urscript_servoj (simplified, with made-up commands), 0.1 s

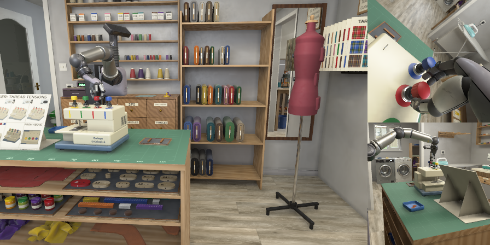R joints 153 49 -93 59 69 -75 -94, 198 -695 261, 0 0 -100, 96 -29 0, 35, tips 13 15 104, 20 64 105, 5 63 105, -8 34 55. Torso joints 792. Base. Camera 722 -1871 388, -7 98 -21, 100 8 0
servoj([2.6673, 0.8596, -1.6243, 1.0288, 1.2075, -1.3008, -1.6483])
rq_move(143)
set_thumb([0.013, 0.015, 0.104])
set_index([0.020, 0.064, 0.105])
set_middle([0.005, 0.063, 0.105])
set_ring([-0.008, 0.034, 0.055])
set_torso([0.792])
set_base([0.000, 0.000, 0.0000])

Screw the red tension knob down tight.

servoj([2.7333, 1.0790, -1.6156, 0.6229, 1.0882, -1.5812, -1.7688])
rq_move(172)
set_thumb([0.013, 0.019, 0.105])
set_index([0.020, 0.059, 0.105])
set_middle([0.006, 0.058, 0.105])
set_base([0.000, 0.000, -0.0001])
